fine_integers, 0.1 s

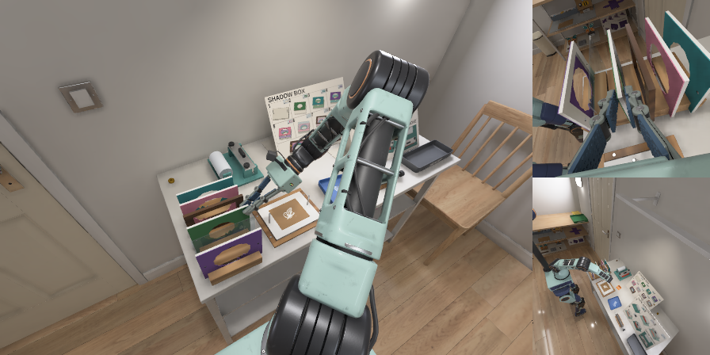R 436 -81 146, 3 82 -57, 100 -4 -1, 15. Base. Head -29 46. Camera -9 96 767, 61 -33 -72, -48 -88 0
43619,-8130,14644,-16847,-16073,-8646,1466,0,0,0,-5000,7995

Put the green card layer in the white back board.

43622,-8143,14650,-16874,-16070,-8653,9,2,10,1,-4998,7994
